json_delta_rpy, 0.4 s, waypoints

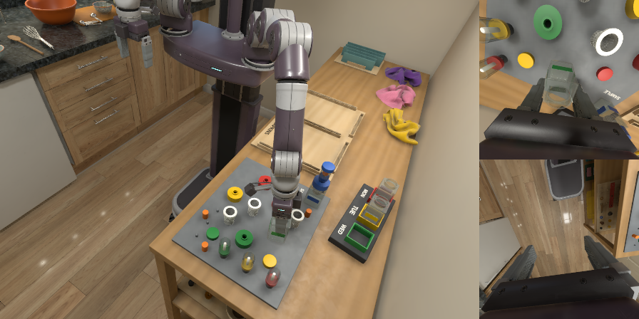R 327 -126 1196, 0 0 -100, 0 100 0, 94. L 444 511 962, -5 15 -99, -95 -33 0, 54. Base. Camera 940 590 1641, -65 -31 -69, -52 85 10

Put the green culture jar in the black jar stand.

{"right": {"position": {"x": -1.1, "y": -0.6, "z": 0.2}, "rotation": {"roll": 0.1, "pitch": -0.1, "yaw": 0.0}}, "left": {"position": {"x": -5.2, "y": 8.5, "z": 90.0}, "rotation": {"roll": 0.0, "pitch": 0.1, "yaw": -0.7}, "grip": 0.51}, "base": {"forward": 0.2, "left": 0.7, "turn_left": 0.0}}
